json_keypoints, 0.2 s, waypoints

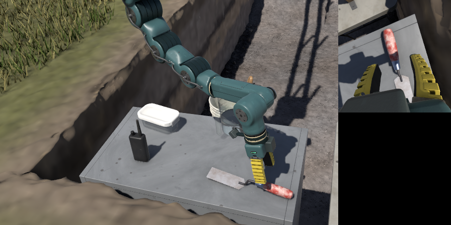R 498 -328 85, 21 -2 -98, -11 -99 0, 63. Base. Camera 640 -1179 938, -37 73 -57, 92 37 -13
{"arm": {"points": [473.1, -325.2, 202.3, 503.1, -286.9, 85.0, 493.8, -369.3, 85.0]}, "base": [0.0, 0.0, 0.000]}

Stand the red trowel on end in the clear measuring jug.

{"arm": {"points": [475.7, -325.4, 180.8, 505.5, -287.4, 63.5, 496.3, -369.1, 63.5]}}
